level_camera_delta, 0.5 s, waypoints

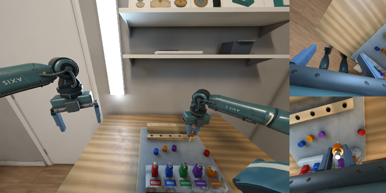R 252 382 394, 1 100 1, 100 -1 -1, 27. L -246 247 304, 0 100 0, 91 0 41, 110. Base. Camera 551, 0 40 92, 100 0 0

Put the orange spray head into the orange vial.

R542499391499500500494 L500500500500500500500 B500500500
